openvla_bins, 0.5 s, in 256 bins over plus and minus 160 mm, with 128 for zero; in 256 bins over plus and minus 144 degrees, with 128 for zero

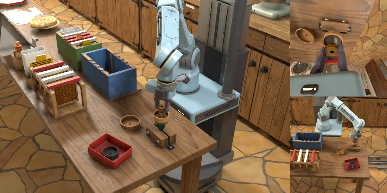R 72 41 1225, 0 84 54, 79 33 -51, 31. Base. Camera 1657, 0 -85 -53

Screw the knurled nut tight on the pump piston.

117 130 125 128 173 157 1 128 128 128
